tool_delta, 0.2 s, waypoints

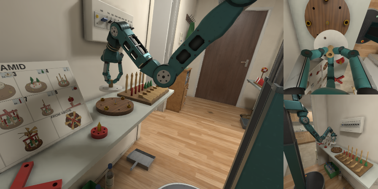R -139 172 683, 0 100 0, 61 0 -79, 15, tips 0 -17 152, 13 7 151, -13 8 151. Base. Camera 1112, 3 32 95, 100 -9 0

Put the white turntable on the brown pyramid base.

R559457550501500503486t500518491i481489487m521488486
